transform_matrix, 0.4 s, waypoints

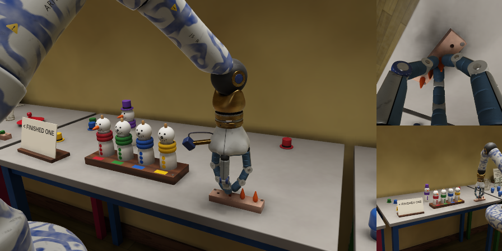R 444 -292 45, 0 -1 -100, 97 -26 0, 7, tips 0 -9 146, 12 6 146, -10 5 146. Base. Camera -160 -270 392, 94 10 -31, 10 -99 -4
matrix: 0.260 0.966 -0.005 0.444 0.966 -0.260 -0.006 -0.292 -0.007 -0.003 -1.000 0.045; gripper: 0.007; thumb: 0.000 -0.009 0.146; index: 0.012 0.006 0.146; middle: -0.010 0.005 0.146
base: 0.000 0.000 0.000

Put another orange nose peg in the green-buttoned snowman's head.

matrix: 0.260 0.966 -0.006 0.444 0.966 -0.260 -0.005 -0.292 -0.007 -0.004 -1.000 0.062; gripper: 0.000; thumb: 0.000 -0.002 0.142; index: -0.001 -0.001 0.139; middle: 0.002 -0.001 0.140
